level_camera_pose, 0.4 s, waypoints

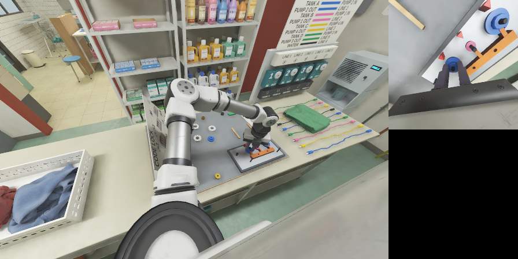R 296 572 397, 1 100 1, 97 0 -25, 21. Base. Camera 629, 0 73 68, 100 0 0
R574643349501600501597500475021 B500500500

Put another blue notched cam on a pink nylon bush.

R574643349500600499597500475035
